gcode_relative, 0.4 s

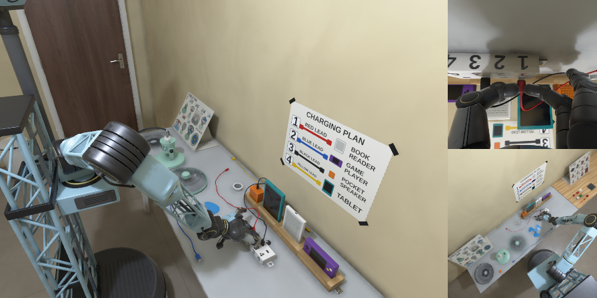R 663 -335 53, 81 13 -57, -12 99 5, 9, tips 0 -19 158, 30 94 176, 0 14 161, -30 94 176. Base. Camera 206 -1011 940, 36 78 -52, 91 -41 2

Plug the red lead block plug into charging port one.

G91 G1 X-0.4 Y-0.2 Z-3.6 A0.0 B0.0 C0.0 S0.0
